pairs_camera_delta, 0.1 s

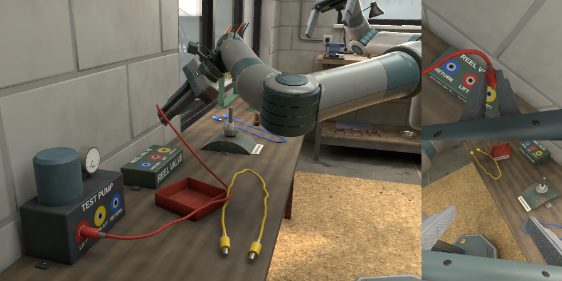R 386 -377 1320, -35 85 -40, -65 9 76, 128. L -127 -69 1091, -71 63 31, -32 -68 66, 17. Camera 438, 1 -95 -31

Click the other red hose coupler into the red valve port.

R: position x=+0 y=+0 z=+0 | L: position x=-11 y=+20 z=-8 rotation rx=-10.5 ry=+3.1 rz=+7.8 grip=-17
